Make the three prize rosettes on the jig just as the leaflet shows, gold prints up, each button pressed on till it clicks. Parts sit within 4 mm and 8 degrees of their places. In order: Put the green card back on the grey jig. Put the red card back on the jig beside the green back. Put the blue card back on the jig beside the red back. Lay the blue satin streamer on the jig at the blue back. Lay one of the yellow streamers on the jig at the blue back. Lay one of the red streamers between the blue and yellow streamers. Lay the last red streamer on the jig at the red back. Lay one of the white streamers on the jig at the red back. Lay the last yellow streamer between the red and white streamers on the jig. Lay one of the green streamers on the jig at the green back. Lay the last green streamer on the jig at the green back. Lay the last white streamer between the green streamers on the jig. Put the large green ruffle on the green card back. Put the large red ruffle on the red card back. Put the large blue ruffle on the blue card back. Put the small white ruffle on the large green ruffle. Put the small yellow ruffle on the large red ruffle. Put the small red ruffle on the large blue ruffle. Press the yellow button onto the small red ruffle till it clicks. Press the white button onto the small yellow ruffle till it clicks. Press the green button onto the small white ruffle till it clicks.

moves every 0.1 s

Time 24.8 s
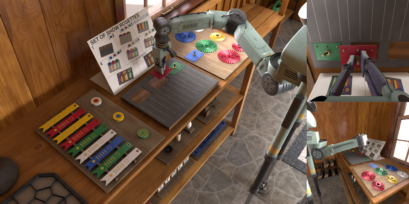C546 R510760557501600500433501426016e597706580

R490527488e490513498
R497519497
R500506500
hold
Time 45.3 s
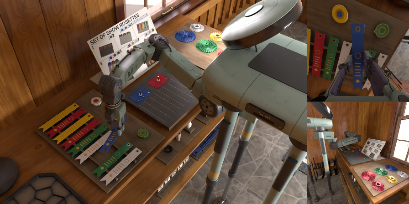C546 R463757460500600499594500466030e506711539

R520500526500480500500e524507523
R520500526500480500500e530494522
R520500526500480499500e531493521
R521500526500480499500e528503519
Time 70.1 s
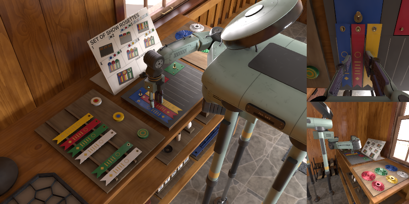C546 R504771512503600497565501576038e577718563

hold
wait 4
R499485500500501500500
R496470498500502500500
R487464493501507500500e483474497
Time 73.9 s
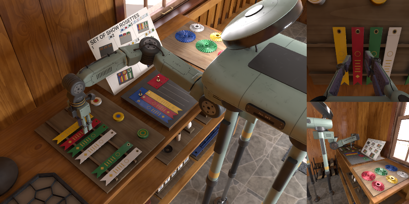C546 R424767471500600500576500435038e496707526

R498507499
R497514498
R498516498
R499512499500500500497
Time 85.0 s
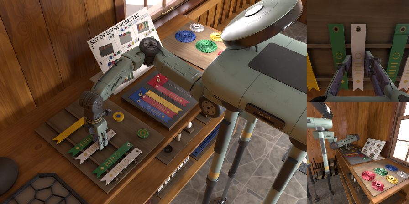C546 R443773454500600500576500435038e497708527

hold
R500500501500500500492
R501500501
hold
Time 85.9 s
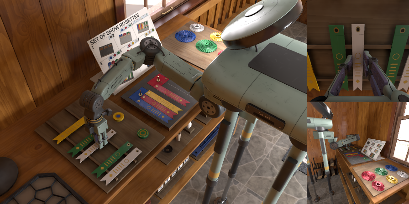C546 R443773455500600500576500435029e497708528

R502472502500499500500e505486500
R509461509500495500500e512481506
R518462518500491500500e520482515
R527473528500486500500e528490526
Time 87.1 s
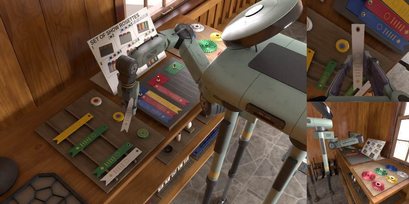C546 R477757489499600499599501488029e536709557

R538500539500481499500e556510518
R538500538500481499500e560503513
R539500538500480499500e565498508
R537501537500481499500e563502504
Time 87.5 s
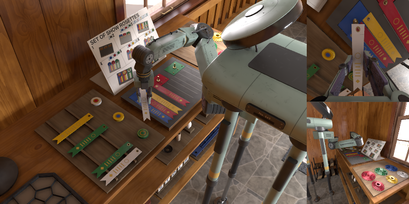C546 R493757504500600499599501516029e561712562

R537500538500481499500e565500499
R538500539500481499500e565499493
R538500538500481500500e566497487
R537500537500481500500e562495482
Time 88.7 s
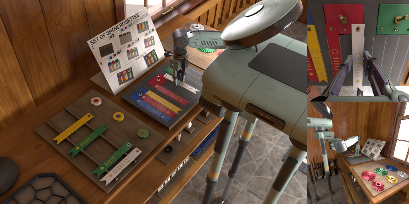C546 R533767545502600498565500576029e621718545

hold
hold
hold
hold
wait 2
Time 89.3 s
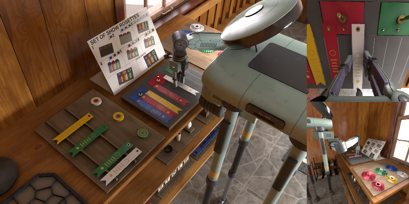C546 R533769545502600499565500576029e621719545

R500503500
R500506501
R499507501
R499506500
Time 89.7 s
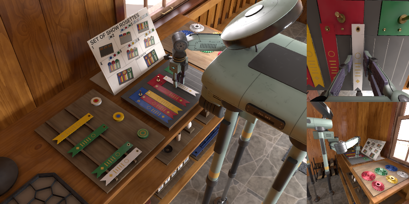C546 R532770545502600499565500576029e621720545

hold
hold
hold
R500500500500501501509
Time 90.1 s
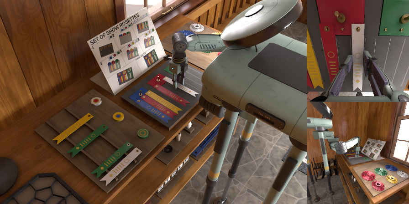C546 R532771545502600499565500576029e621720545

hold
R500500500500500500500
hold
hold
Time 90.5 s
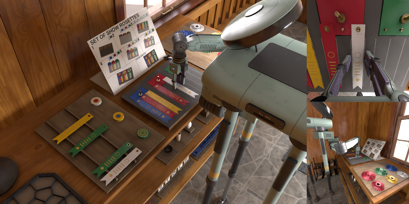C546 R532771545501600499565500576038e621720545

hold
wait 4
R500486500e498490499
R497472498500501500500e496482500
R486464492500506500500e484474506
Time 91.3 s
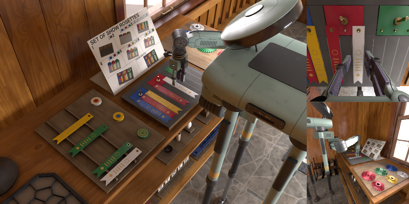C546 R531764544501600499566500575038e621717545

R472467485500511500500e471471513
R461480479500515500500e460469516
R454492475500517500500e453472518
R451499472500519500500e447472516
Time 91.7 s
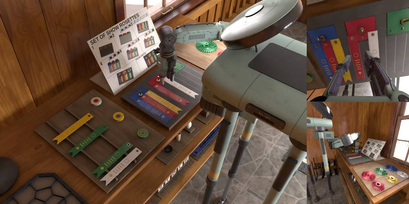C546 R515757535502600499581499559038e605705551

R451500473500519501500e445485517
R451500473500519501500e442495517
R450500472499519501500e438503516
R450500473500519501500e438503511
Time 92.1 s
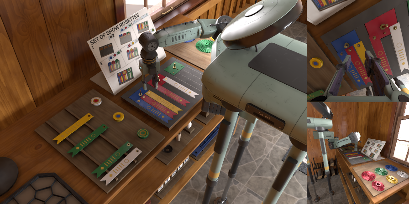C546 R494757524501600498594500535038e581700558

R451500473500519501500e438499504
R452500473500518501500e440505502
R451500473500519501500
R451501473500519500500
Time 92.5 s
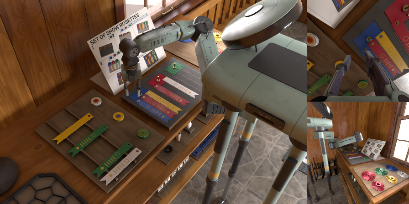C546 R474757513500600499600500509038e556701559

R450500472500519500500e441505489
R451500473501519501500e444507486
R452501474501519501500e449502482
R451500473500519501500e451495476
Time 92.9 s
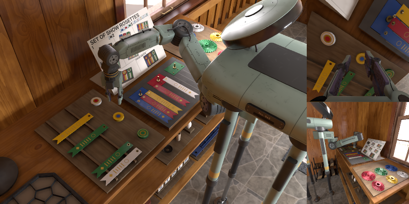C546 R454757502501600499598499482038e532702553

R450500472500519501500e452495472
R450500473500519501500e455496470
R451500473501519501500e456498467
R451500474501519501500e458500465
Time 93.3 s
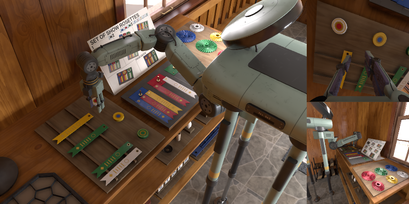C546 R434757490501600500590499457038e513700540

R451502474500519501500e459503462
R453509476500518501500e462508463
R458518478500516501500e467513466
R472525485500510501500
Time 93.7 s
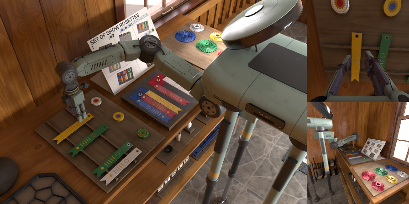C546 R416761480501600500577499436038e497703525

R487526494500505501500
R497518500
hold
hold
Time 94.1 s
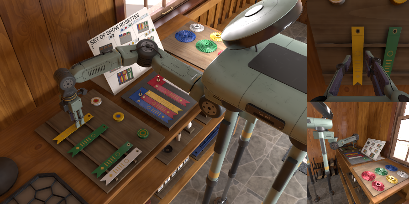C546 R414767480500600500576500435038e494708523

R500500501
hold
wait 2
R499507499
R498513499
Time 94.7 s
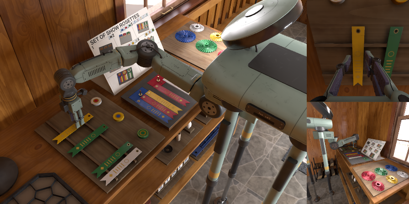C546 R414769480500600500576500435038e494708523

R498516499
R499512499500500500496
R501507499
R501503500
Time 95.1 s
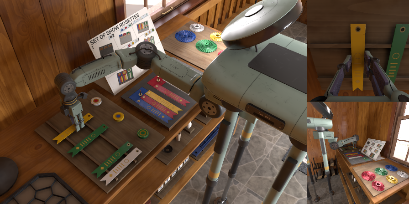C546 R414773479500600500576500435034e493711523

hold
R500500501
R500499501500500500494
hold
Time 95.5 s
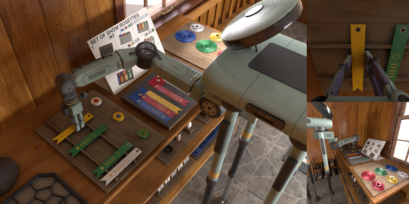C546 R414773480500600500576500435033e493711523

Re501497500
hold
R501500500
hold
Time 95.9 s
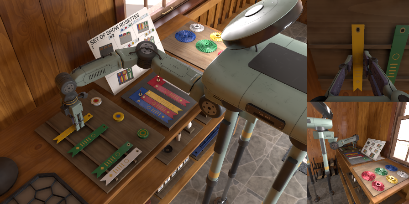C546 R414773480500600500576500435029e493710523

R501500501
hold
hold
hold
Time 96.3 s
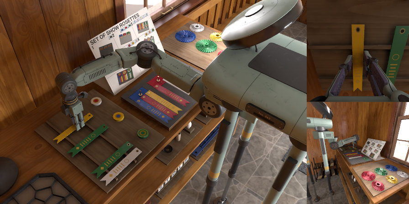C546 R414773480500600500576500435029e494710524

R500486500
R502472501
R511460506500496500500e511478505
R522462512500491500500e520476515
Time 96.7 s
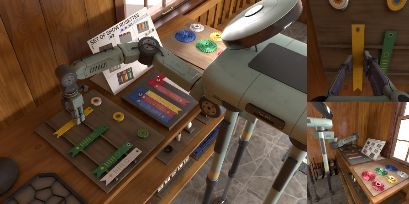C546 R417761482500600500578500437029e496706524

R534474518500486500500e529482527
R543488523500482500500e536491536
R547498525500481500500e539497538
R548500526499480500500e541499536
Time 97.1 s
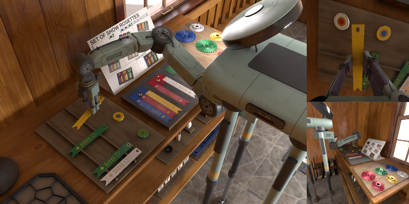C546 R434756490499600500591501458029e509700537

R548500525499480499500e542501533
R549501525499480499500e544503531
R548501525499481499500e544505528
R548501525500481499500e546507526
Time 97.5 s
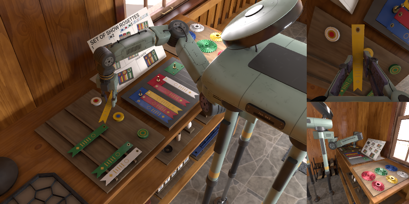C546 R454756501499600499599501485029e528701550

R547500525500481499500e545508522
R547501524499480499500e547510520
R548501525499480499500e550512518
R547501525500481499500e550514515
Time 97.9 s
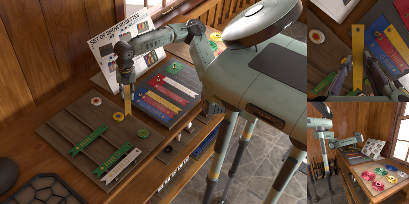C546 R474757511499600498599501512029e548705559

R547500525500481499500e551515512
R547500524499481499500e551517509
R548500524499481499500e551518505
R548501525499481499500e556509499
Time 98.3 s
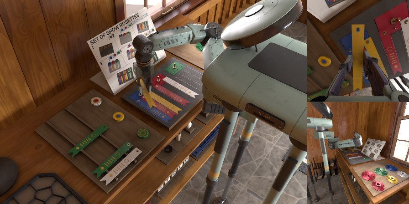C546 R493756521500600497592501538029e569712562

R547501525500480499500e559502494
R548500525500480499500e561497488
R547500524500481499500e560495483
R547502525500481499500e560492477
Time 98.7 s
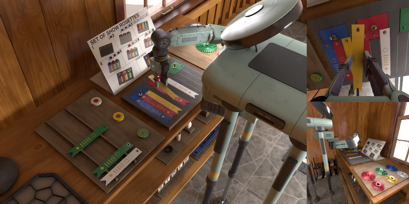C546 R512757531501600497579501562029e594712558

R545511524500482499500e553504478
R539521520499484499500e543520483
R524527513499490499500e526524491
R511526506500495499500
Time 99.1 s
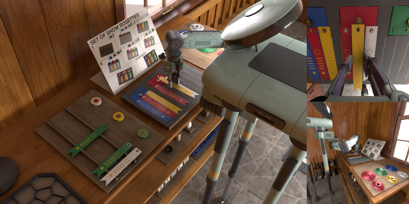C546 R526765538502600496566501575029e613717550

R503516501
hold
R499500500
hold
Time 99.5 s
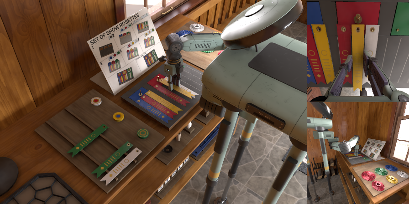C546 R526768538503600497565500576029e613720550

hold
R500500500
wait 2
R500503500
R499506500
R499507500
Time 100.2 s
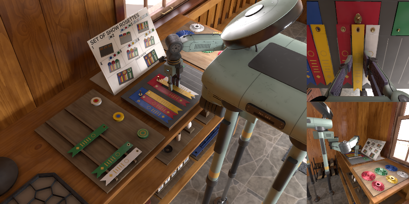C546 R526769538503600497565500576029e613720551

R499506500
hold
R500501500
hold
hold
